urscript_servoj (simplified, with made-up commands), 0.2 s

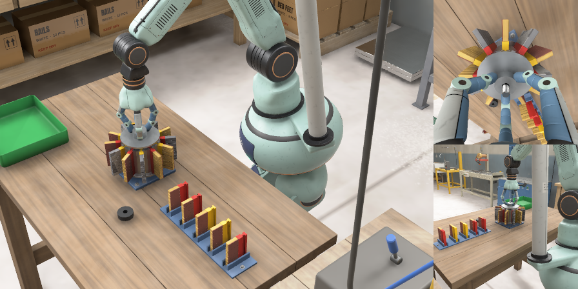R joints -17 9 111 -3 50 -125, 391 120 141, -1 0 -100, -80 59 1, 34, tips 0 -25 145, 22 12 145, -23 13 146. Torso joints 203. Base. Camera 528 1509 1120, -20 -78 -60, -97 25 0
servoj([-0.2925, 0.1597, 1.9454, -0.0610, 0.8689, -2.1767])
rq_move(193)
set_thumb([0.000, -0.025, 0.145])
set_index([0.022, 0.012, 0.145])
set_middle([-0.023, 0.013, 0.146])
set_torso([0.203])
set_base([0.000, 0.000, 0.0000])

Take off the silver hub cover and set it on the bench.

servoj([-0.2969, 0.1123, 1.9028, -0.0579, 0.9583, -2.1787])
rq_move(220)
set_thumb([0.000, -0.014, 0.141])
set_index([0.007, 0.005, 0.138])
set_middle([-0.007, 0.003, 0.138])
